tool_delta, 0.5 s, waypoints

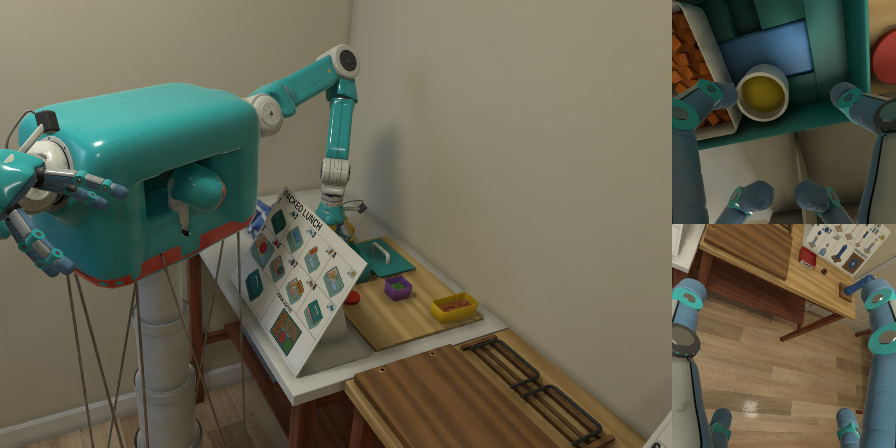R -276 349 608, 77 63 10, 10 5 -99, 126, tips 0 -73 123, 72 0 123, 0 72 123, -72 0 123. L 42 761 1362, -2 100 2, 86 3 -51, 56, tips 0 50 123, 50 0 123, 0 -19 91, -19 0 91. Base. Camera 879, 4 46 89, 100 -9 0

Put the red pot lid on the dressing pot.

R500499499r500500500 L481546498500500428499t500500500i501500501m500500501r500500500 B500500500
